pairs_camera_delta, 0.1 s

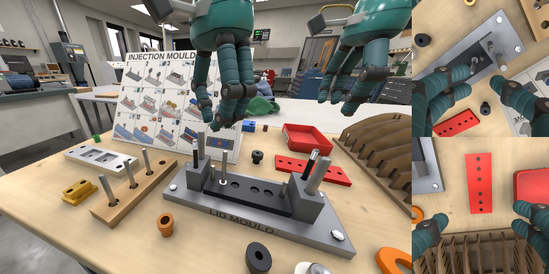R 245 -68 253, 0 89 46, 38 -43 82, 70, tips 0 -44 145, 12 43 147, -12 43 147. L 13 -31 206, 0 91 41, -52 -35 78, 20, tips 0 19 145, 12 -19 146, -12 -17 146. Base. Head 2 27. Camera 1071, 0 -89 -45

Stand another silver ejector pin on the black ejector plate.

R: position x=-1 y=+0 z=+0 rotation rx=+0.0 ry=+0.0 rz=-0.1 grip=+1 thumb thumb_x=+0 thumb_y=+0 thumb_z=+0 index index_x=+0 index_y=+0 index_z=+0 middle middle_x=+0 middle_y=+0 middle_z=+0 | L: position x=-50 y=-3 z=+13 rotation rx=+1.0 ry=-1.3 rz=-0.7 grip=+2 thumb thumb_x=+0 thumb_y=+1 thumb_z=+1 index index_x=+0 index_y=-1 index_z=+0 middle middle_x=+0 middle_y=-1 middle_z=+0 | base forward=+0 left=+0 turn_left=+0.0
